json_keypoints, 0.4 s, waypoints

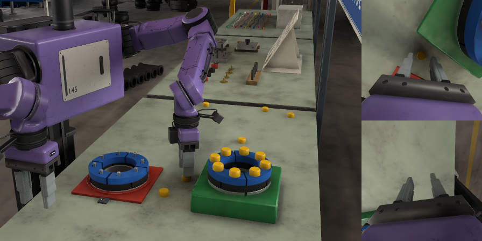R 393 -415 114, 0 0 -100, -96 -26 0, 44. L 488 -10 39, 0 -1 -100, 69 -72 1, 44. Base. Camera 1086 -916 595, -52 77 -36, 83 56 0
{"right": {"points": [392.4, -415.1, 234.2, 423.6, -406.9, 114.2, 361.5, -423.8, 114.1]}, "left": {"points": [487.9, -9.0, 159.2, 510.8, -32.8, 39.4, 466.1, 13.5, 39.0]}, "base": [0.0, 0.0, 0.000]}

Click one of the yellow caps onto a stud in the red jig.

{"right": {"points": [392.4, -415.0, 234.2, 423.6, -406.7, 114.3, 361.5, -423.6, 114.2]}, "left": {"points": [488.7, -9.1, 139.1, 511.1, -32.1, 19.1, 466.4, 14.2, 19.1]}}
